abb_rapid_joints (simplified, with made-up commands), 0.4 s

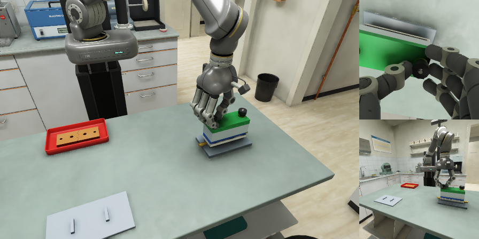R joints -47 47 -29 80 6 69 71, 629 304 132, 0 0 -100, 22 -98 0, 22, tips 0 -21 176, 30 17 177, 0 24 178, -30 18 177. Torso joints 837. Base. Camera 1121 -7 545, -74 30 -60, 36 93 2
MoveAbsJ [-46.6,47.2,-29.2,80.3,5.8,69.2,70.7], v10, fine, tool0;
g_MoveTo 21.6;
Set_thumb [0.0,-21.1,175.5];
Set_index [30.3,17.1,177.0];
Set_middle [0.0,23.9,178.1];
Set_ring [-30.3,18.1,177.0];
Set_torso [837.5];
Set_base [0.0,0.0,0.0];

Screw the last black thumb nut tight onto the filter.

MoveAbsJ [-52.3,50.2,-39.2,80.2,13.7,72.1,105.4], v100, fine, tool0;
g_MoveTo 6.8;
Set_thumb [0.0,-10.3,171.6];
Set_index [30.3,14.8,176.1];
Set_middle [0.0,14.0,176.0];
Set_ring [-30.3,15.9,176.1];
Set_base [-0.1,0.0,0.0];
